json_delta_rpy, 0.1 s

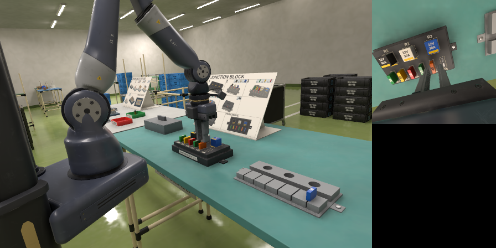R 338 -199 931, 0 0 -100, -40 -92 0, 21. Base. Camera -303 -529 1173, 83 50 -25, 50 -86 -9

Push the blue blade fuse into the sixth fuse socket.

{"arm": {"position": {"x": -5.4, "y": -9.8, "z": 3.4}}}
